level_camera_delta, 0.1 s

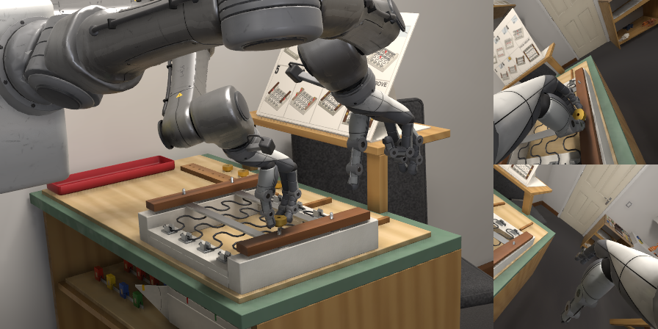R 186 357 1217, 0 100 0, 82 0 57, 104, tips 9 -10 133, 26 112 135, 7 113 135, -11 43 72. L 32 468 1356, 1 100 1, -64 2 -77, 18, tips 15 -31 135, 26 -67 135, 7 -65 135, -11 -47 60. Base. Camera 592, -1 26 96, 100 5 0

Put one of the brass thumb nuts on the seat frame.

R500500500t500500500r500500501 L500505500500500500485t501483495i498509498m499506497r500500500 B500500500
